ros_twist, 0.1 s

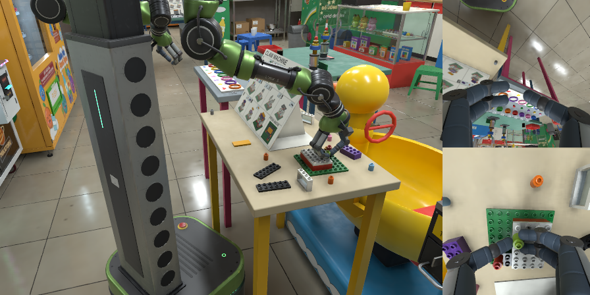R 309 -452 40, -6 3 -100, -89 45 6, 6, tips 0 -12 129, 12 12 131, -12 11 131. L 271 240 243, 42 3 -91, -1 100 4, 20, tips 0 19 130, 12 -18 131, -12 -18 131. Base. Camera -543 -845 542, 62 63 -46, 70 -71 -3

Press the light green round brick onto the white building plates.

right_twist: {linear: {x: 0.000, y: 0.000, z: -0.011}, angular: {x: 0.00, y: 0.00, z: 0.00}}
right_gripper: {position: 0.000}
right_thumb: {thumb_x: 0.000, thumb_y: 0.000, thumb_z: 0.000}
right_index: {index_x: 0.000, index_y: 0.000, index_z: 0.000}
right_middle: {middle_x: 0.000, middle_y: 0.000, middle_z: 0.000}
left_twist: {linear: {x: -0.002, y: 0.003, z: 0.000}, angular: {x: 0.00, y: 0.00, z: 0.00}}
left_gripper: {position: 0.020}
left_thumb: {thumb_x: 0.000, thumb_y: 0.000, thumb_z: 0.000}
left_index: {index_x: 0.000, index_y: 0.000, index_z: 0.000}
left_middle: {middle_x: 0.000, middle_y: 0.000, middle_z: 0.000}
cmd_vel: {linear: {x: 0.000, y: 0.000}, angular: {z: 0.00}}
